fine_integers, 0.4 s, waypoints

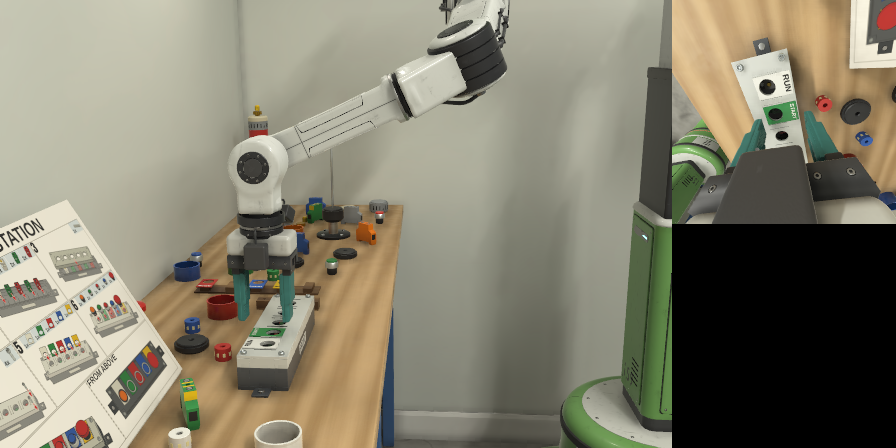R 667 461 85, 0 0 -100, 100 -4 0, 57. Base. Camera 435 1451 459, 12 -97 -23, -99 -12 -3
66730,46093,8473,22597,21784,16,5661,0,0,0

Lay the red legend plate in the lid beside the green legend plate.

72431,36347,10956,26861,16248,22,6144,0,5,3
